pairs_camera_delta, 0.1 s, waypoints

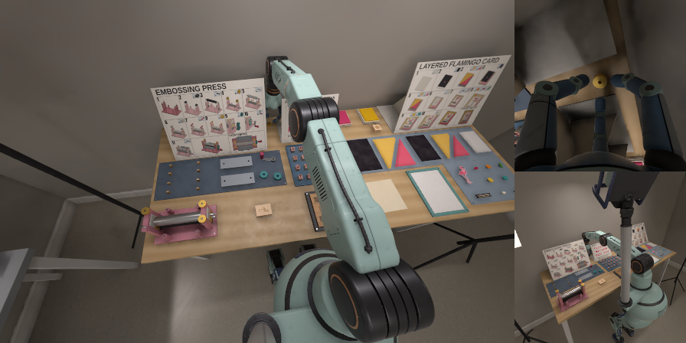R 58 -258 887, -6 53 85, 67 -61 43, 37, tips 0 -27 146, 23 13 147, -23 14 146. Base. Camera 694, 0 -48 -88

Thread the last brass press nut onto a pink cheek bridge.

position x=+0 y=+5 z=+7 rotation rx=+0.0 ry=-0.6 rz=-0.2 grip=+1 thumb thumb_x=+0 thumb_y=+0 thumb_z=+0 index index_x=+0 index_y=+0 index_z=+0 middle middle_x=+0 middle_y=+0 middle_z=+0 | base forward=+0 left=+0 turn_left=+0.0
